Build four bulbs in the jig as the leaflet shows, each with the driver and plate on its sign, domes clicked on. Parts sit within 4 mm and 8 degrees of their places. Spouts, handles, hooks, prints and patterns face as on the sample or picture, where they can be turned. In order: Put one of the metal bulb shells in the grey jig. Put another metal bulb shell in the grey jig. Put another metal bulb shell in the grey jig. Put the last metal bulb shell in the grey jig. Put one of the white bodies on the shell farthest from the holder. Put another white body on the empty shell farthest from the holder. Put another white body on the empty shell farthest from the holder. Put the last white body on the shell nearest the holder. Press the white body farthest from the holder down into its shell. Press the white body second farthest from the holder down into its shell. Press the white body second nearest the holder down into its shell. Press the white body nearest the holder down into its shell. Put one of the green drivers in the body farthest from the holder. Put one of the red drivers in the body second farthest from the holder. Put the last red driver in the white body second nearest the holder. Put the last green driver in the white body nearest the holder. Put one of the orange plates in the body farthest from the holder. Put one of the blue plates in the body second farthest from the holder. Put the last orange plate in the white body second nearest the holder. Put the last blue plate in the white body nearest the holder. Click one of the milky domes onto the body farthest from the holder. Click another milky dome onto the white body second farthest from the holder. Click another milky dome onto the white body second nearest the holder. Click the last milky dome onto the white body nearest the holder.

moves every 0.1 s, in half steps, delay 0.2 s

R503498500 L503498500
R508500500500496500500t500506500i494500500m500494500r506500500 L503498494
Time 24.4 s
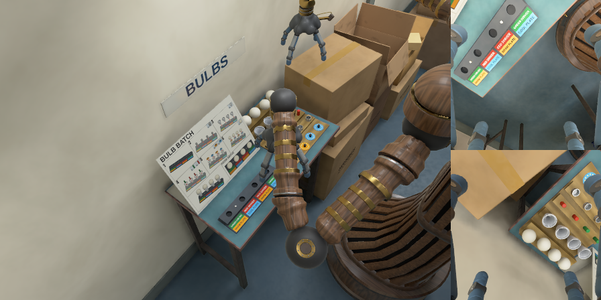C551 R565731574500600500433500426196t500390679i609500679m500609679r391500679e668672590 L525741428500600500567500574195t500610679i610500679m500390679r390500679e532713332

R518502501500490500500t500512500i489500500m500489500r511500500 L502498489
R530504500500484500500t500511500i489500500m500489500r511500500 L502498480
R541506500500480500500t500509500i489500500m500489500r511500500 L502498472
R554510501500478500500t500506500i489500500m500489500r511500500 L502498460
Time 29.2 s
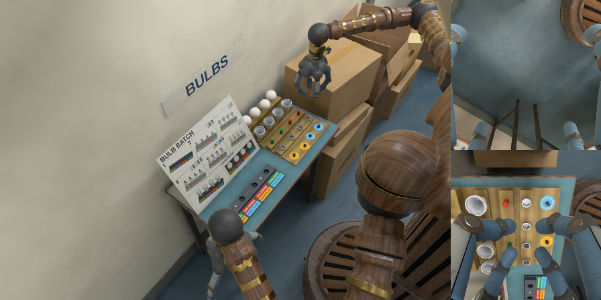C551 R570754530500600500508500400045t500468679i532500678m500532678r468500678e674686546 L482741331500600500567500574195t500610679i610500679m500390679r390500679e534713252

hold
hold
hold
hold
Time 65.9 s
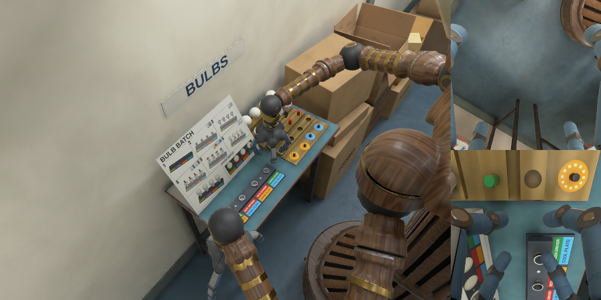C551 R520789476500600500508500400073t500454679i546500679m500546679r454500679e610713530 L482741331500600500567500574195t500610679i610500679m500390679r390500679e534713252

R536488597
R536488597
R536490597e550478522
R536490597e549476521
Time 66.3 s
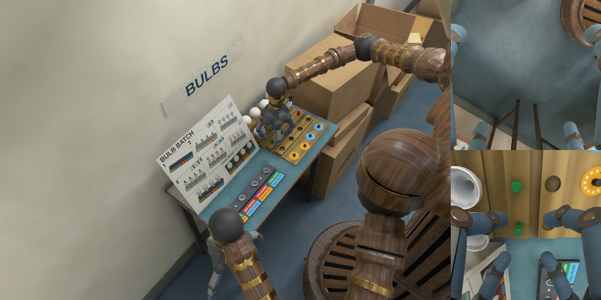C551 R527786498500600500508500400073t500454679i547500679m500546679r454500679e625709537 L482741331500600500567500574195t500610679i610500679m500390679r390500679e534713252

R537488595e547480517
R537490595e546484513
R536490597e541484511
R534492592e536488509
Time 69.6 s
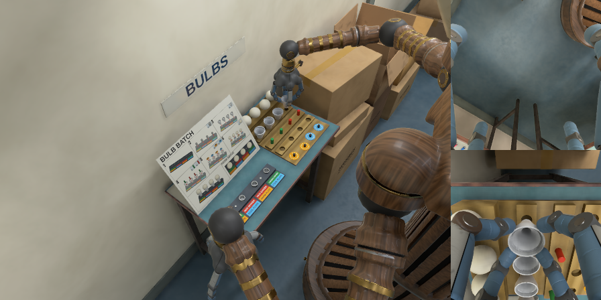C551 R546783551500600500508500400048t500466679i535499679m500534679r467500679e650700545 L482741331500600500567500574195t500610679i610500679m500390679r390500679e534713252

R474472434
R468484415e456494497
R463492405
R460498402
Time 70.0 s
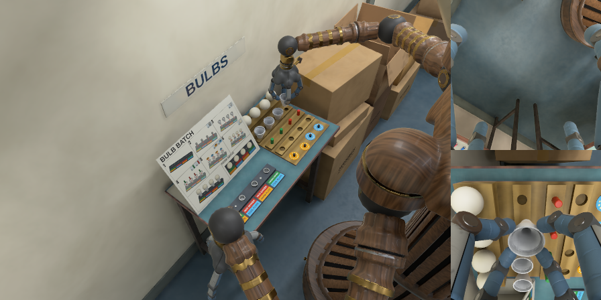C551 R542774542500600500508500400048t500466679i535499679m500534679r467500679e646697545 L482741331500600500567500574195t500610679i610500679m500390679r390500679e534713252

R462502401
R460502402e436510484
R459504404e433508481
R459504404e429510477
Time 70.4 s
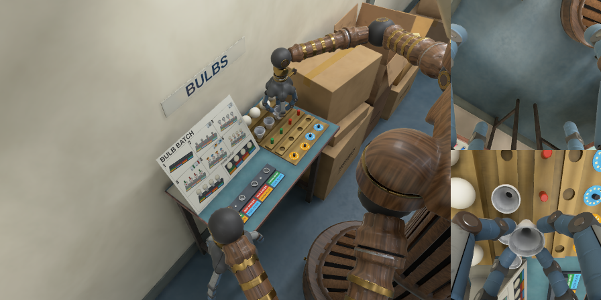C551 R534773523500600500508500400048t500466679i535499679m500534679r467500679e635699543 L482741331500600500567500574195t500610679i610500679m500390679r390500679e534713252

R457504405e427512473
R455504405e427512470
R455504405e424512464
R453504407e422510460
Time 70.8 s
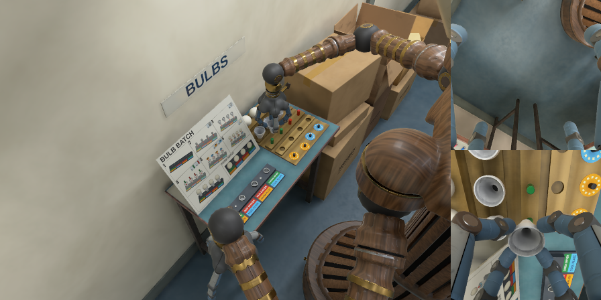C551 R523774499500600500508500400048t500466679i535499679m500534679r467500679e619700538 L482741331500600500567500574195t500610679i610500679m500390679r390500679e534713252

R452502408e422506457
R452502408e422506452
R450502407e423506447
R449504408e425504443
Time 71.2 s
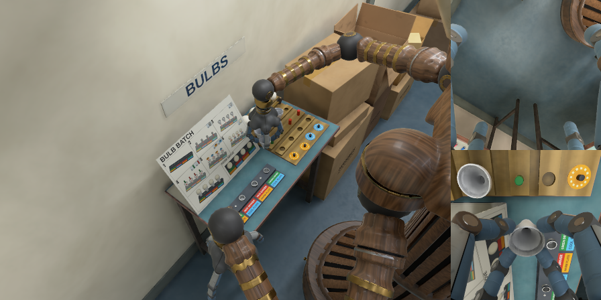C551 R512775478501600500508500400048t500466679i535499679m500534679r467500679e602702530 L482741331500600500567500574195t500610679i610500679m500390679r390500679e534713252

R450504410e426504439
R450502410e429502436
R449502408e430500431
R449502408e433500426
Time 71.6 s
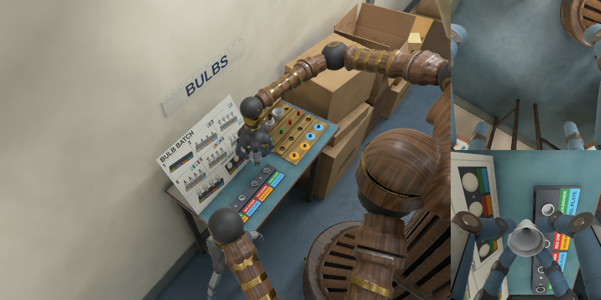C551 R500776457501600500508500400048t500466679i535499679m500534679r467500679e585703517 L482741331500600500567500574195t500610679i610500679m500390679r390500679e534713252

R450504410e437502421
R450504410e439498418
R450502410e441494414
R452502411e446494411
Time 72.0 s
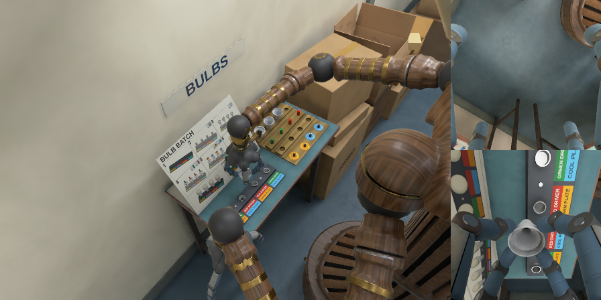C551 R488778437501600500508500400048t500466679i535499679m500534679r467500679e570703501 L482741331500600500567500574195t500610679i610500679m500390679r390500679e534713252

R453504415e452494411
R459506426e462496418
R467506439e471498429
R477508457e478498444
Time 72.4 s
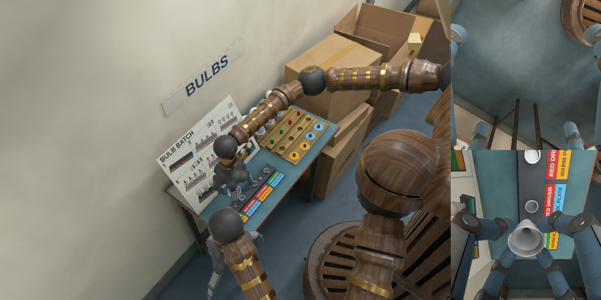C551 R477779417501600500508500400048t500466679i535499679m500534679r467500679e558701481 L482741331500600500567500574195t500610679i610500679m500390679r390500679e534713252

R486508471
R494502486i484501493m501484493
R501500496
hold
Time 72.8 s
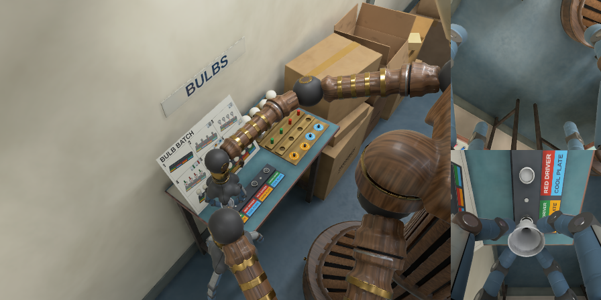C551 R471781406501600500508500400048t500466679i535499679m500534679r467500679e553701469 L482741331500600500567500574195t500610679i610500679m500390679r390500679e534713252

hold
R503506503
R502516504
R503516503
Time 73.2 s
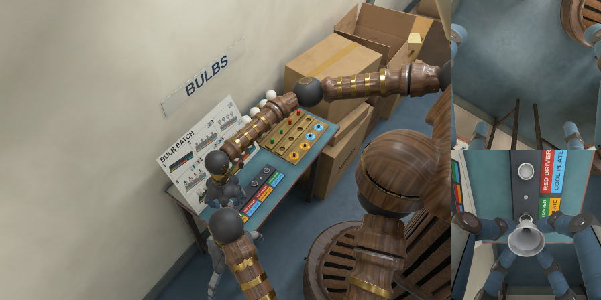C551 R470781405500600500508500400048t500467679i535500679m501534679r467500679e553701469 L482741331500600500567500574195t500610679i610500679m500390679r390500679e534713252

R504512501
R503510500
R501508501
R503504500
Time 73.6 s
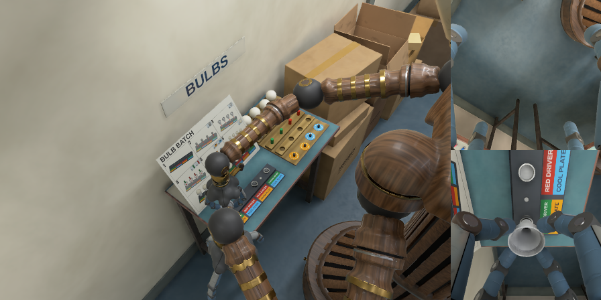C551 R470785406500600500508500400048t500467679i535500679m501534679r467500679e554703468 L482741331500600500567500574195t500610679i610500679m500390679r390500679e534713252

hold
hold
R503500500t500507497i488501495m500488495r511501495
R503498500t500502499i496500499m500496499r504500499
Rt500499500i501500500m500501500r499500500
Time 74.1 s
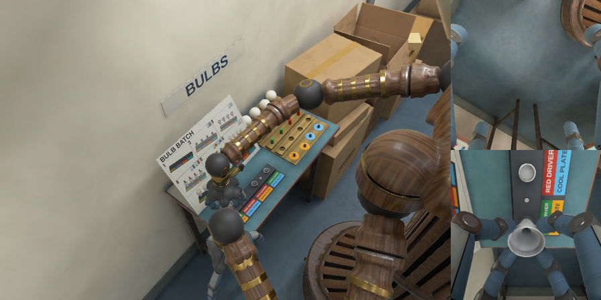C551 R470785406500600500508500400048t500467679i535500679m501534679r467500679e554703468 L482741331500600500567500574195t500610679i610500679m500390679r390500679e534713252

Rt500499500i501500500m500501500r499500500
Rt500498500i502500500m500502500r498500500
Rt500498500i502500500m500502500r498500500
Rt500494500i505500500m500505500r493500500
R503496500t500490500i509500500m500509500r489500500
R503486500
R504474501
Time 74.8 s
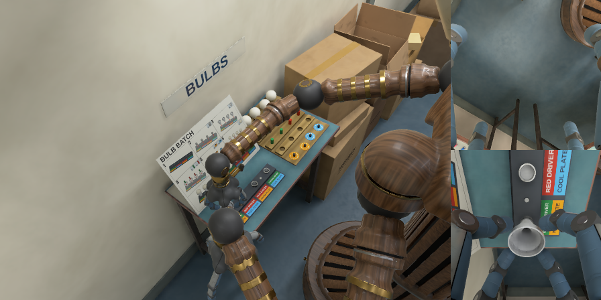C551 R470786406500600500508500400059t500461679i540500679m501539679r461499679e554703468 L482741331500600500567500574195t500610679i610500679m500390679r390500679e534713252

R507466507
R510466515
R519472532m499501500e508488532
R531482549e517492552
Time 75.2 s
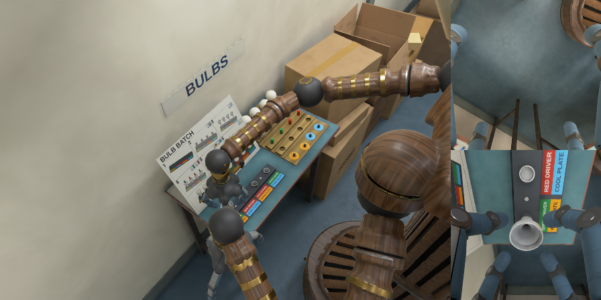C551 R471780407500600500508500400073t500454679i546500679m501546679r453499679e554701470 L482741331500600500567500574195t500610679i610500679m500390679r390500679e534713252

R543490568
R551494578
R555498585
R557502589e551510578
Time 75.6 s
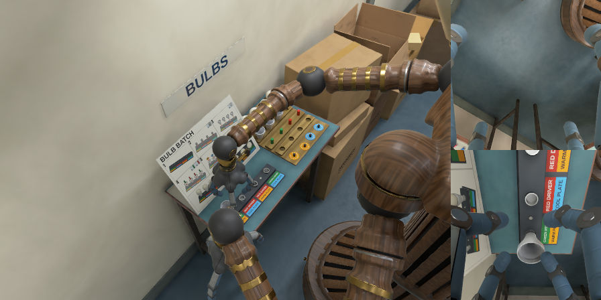C551 R478777419499600500508500400073t500454679i546500679m500547679r453499679e558700482 L482741331500600500567500574195t500610679i610500679m500390679r390500679e534713252

R557502592e552502576
R557502592e556504572
R557504589e560508567
R557504589e560506562
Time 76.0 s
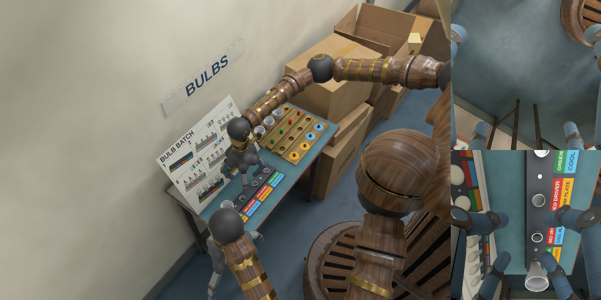C551 R490777439499600500508500400073t500454679i546500679m500547679r453499679e571703501 L482741331500600500567500574195t500610679i610500679m500390679r390500679e534713252

R557504592e564504560
R557504592e567504557
R557504592e568502553
R555506590e569502549
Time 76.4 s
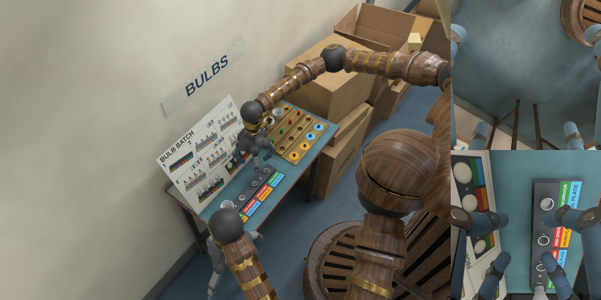C551 R502778459499600500508500400073t500454679i546500679m500547679r453499679e586704517 L482741331500600500567500574195t500610679i610500679m500390679r390500679e534713252

R555504590e571500544
R555504590e571498542
R552504593e569496537
R550504593e570496533
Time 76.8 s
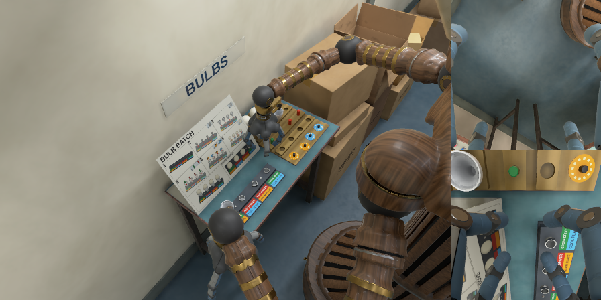C551 R514780479499600500508500400073t500454679i546500679m500547679r453499679e603705529 L482741331500600500567500574195t500610679i610500679m500390679r390500679e534713252

R545504595e566494529
R544504596e562492525
R540504598e557492521
R534504601e550492517
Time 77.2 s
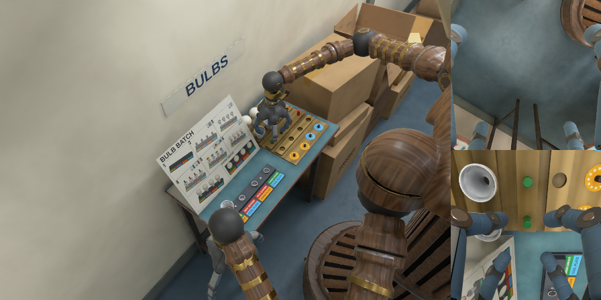C551 R524781500500600500508500400073t500454679i546500679m500547679r453499679e620704537 L482741331500600500567500574195t500610679i610500679m500390679r390500679e534713252

R529506598e540492513
R521504594
R518504583
R516506567
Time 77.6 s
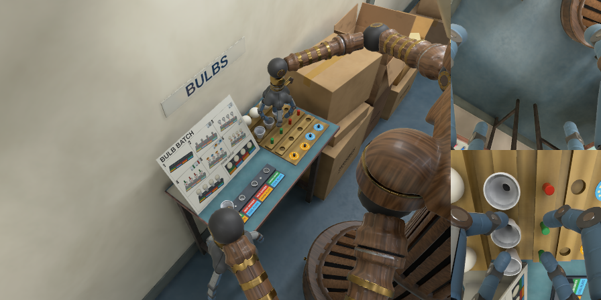C551 R530782519500600500508500400073t500454679i546500679m500547679r453499679e632702541 L482741331500600500567500574195t500610679i610500679m500390679r390500679e534713252

R513510551
R510510534
R505506515
R503502506
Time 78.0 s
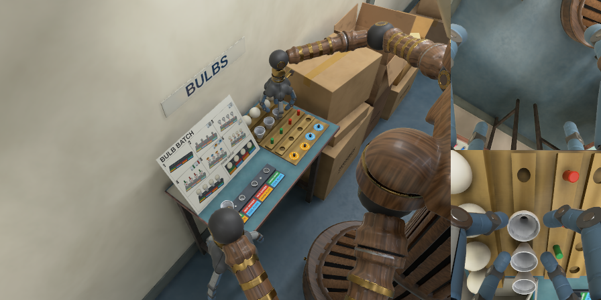C551 R533784536500600499508499400073t500454679i546500679m500547679r453499679e637702543 L482741331500600500567500574195t500610679i610500679m500390679r390500679e535713252

hold
hold
R503510497t500503500i497500500m500496500r503501500
R503524497t500505500i495500500m500494500r506501500
R501526499i495500500m500494500e493508496
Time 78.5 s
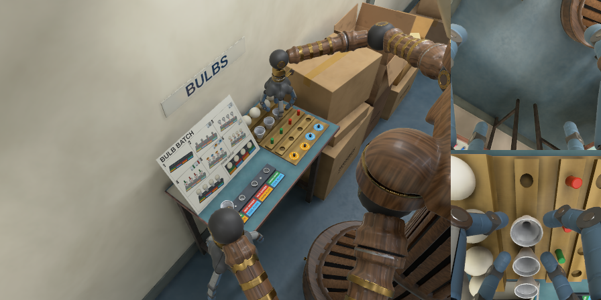C551 R534785537500600500508500400073t500454679i546500679m500547679r453499679e637702542 L482741331500600500567500574195t500610679i610500679m500390679r390500679e535713252

R503518500t500505500i494500500m500494500r506500500
R503510500t500505500i494500500m500494500r506500500
R503508500t500505500i494500500m500494500r506500500
Rt500505500i494500500m500494500r506500500
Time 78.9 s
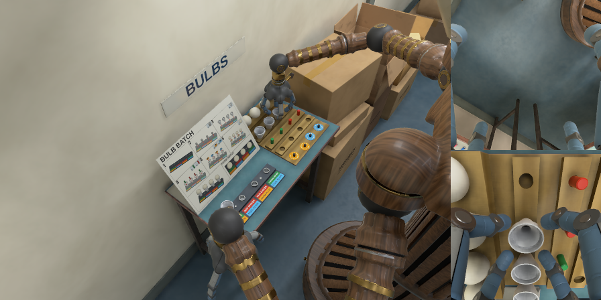C551 R534790537500600500508500400062t500459679i541500679m500540679r459500679e637704542 L482741331500600500567500574195t500610679i610500679m500390679r390500679e535713252

Rt500505500i494500499m500494499r506500499
Rt500499500i499500499m500498499r502500499
Rt500503498i494500497m500493497r506500497
Rt500507497i488500495m500488495r512500495
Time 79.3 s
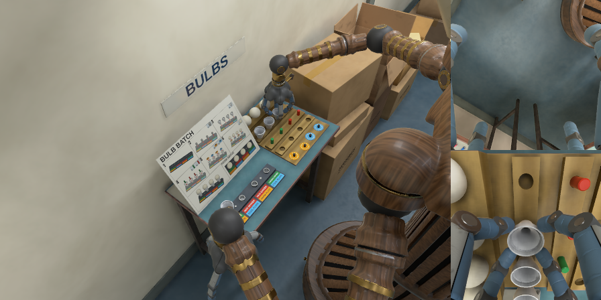C551 R534791537500600500508500400051t500465679i535500679m500535680r465500679e637705542 L482741331500600500567500574195t500610679i610500679m500390679r390500679e535713252

Rt500511495i484501493m500484493r516500493
R503496500i485501494r515500494
R503486500t500510496
R503472500i485500494
R501454499m501485494
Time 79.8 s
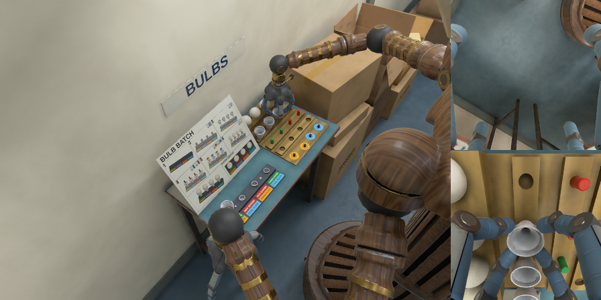C551 R534791537500600500508500400049t500465678i534500678m499533679r466500678e637705542 L482741331500600500567500574195t500610679i610500679m500390679r390500679e535713252

R501440496
R497438480e490470507
R492444459e482472505
R484458438e472486498
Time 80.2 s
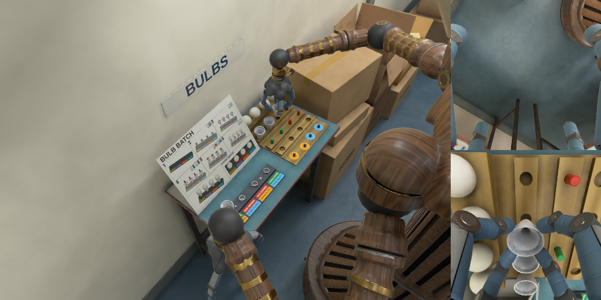C551 R534784536500600500508500400049t500465678i534500678m499533679r466500678e638701543 L482741331500600500567500574195t500610679i610500679m500390679r390500679e535713252

R479474420e460496493
R474490405e451504487
R470500398e443510482
R467506395e436512478
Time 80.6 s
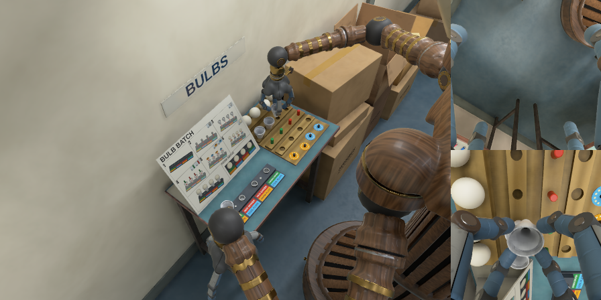C551 R530773523500600500508500400049t500465678i534500678m500533679r466500678e632697543 L482741331500600500567500574195t500610679i610500679m500390679r390500679e534713252

R466506396e431514474
R463506399e430514470
R460506399e424512464
R457506399e422512460
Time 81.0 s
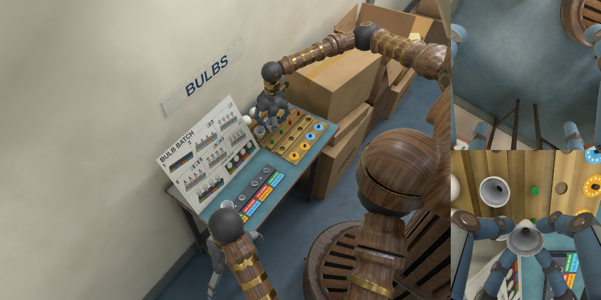C551 R522773500500600500508500400049t500465678i534500678m500533679r466500678e619699539 L482741331500600500567500574195t500610679i610500679m500390679r390500679e534713252

R456504401e424512456
R456504401e422508452
R456506401i486499494m501486494e423508447
R453506401e423508442
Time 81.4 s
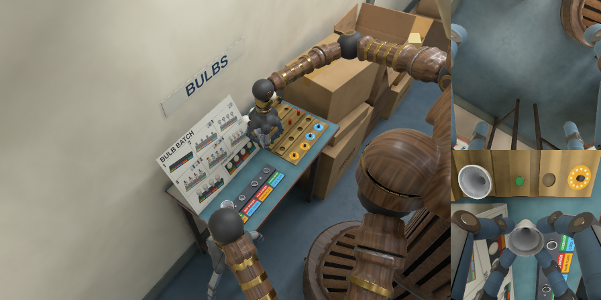C551 R512775478500600500508500400049t500465678i534500678m500533679r466500678e602701530 L482741331500600500567500574195t500610679i610500679m500390679r390500679e534713252

R453504401e424506437
R454504402e429506433
R454506402e431504430
R456506404e434502427
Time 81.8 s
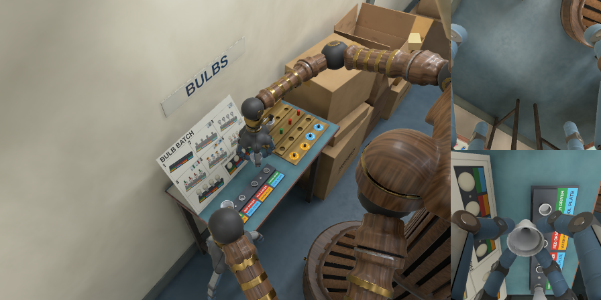C551 R501777456501600500508500400049t500465678i534499678m500533679r466500678e585702517 L482741331500600500567500574195t500610679i610500679m500390679r390500679e534713252

R457506408e438500426
R462506421
R470506433
R479508450r514499494
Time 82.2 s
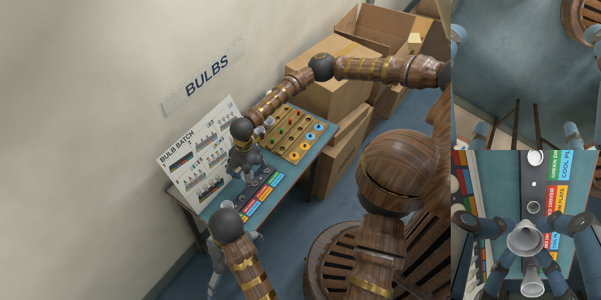C551 R491778434501600500508500400049t500465678i534499678m500533679r466500678e570702501 L482741331500600500567500574195t500610679i610500679m500390679r390500679e534713252

R485508467
R494504483
hold
hold
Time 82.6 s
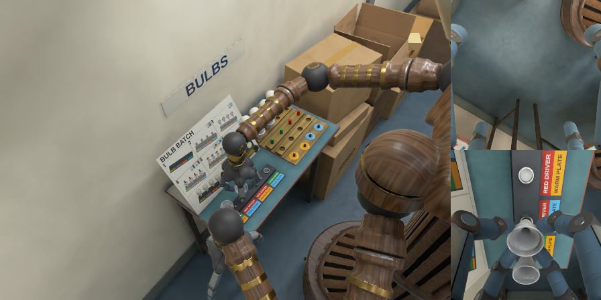C551 R485781422501600500508500400049t500465678i534499678m500533679r466500678e564703490 L482741331500600500567500574195t500610679i610500679m500390679r390500679e534713252

hold
R504510501
R504520501
R504518501
